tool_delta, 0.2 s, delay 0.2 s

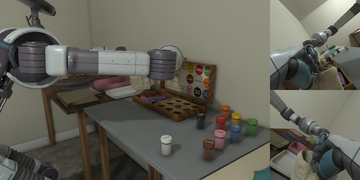R 42 323 1491, -29 86 42, -48 -51 71, 0, tips 22 57 150, 31 68 153, 6 68 153. L 0 320 1560, 36 78 -52, -44 63 64, 0, tips 22 -54 151, 32 -69 154, 6 -67 152. Base. Camera 497, -1 28 96, 100 4 0

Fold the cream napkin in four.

R490517511497503493500t502518492i498485493m500493497 L490510492502505506500t503479490i498517493m500505498 B500500500
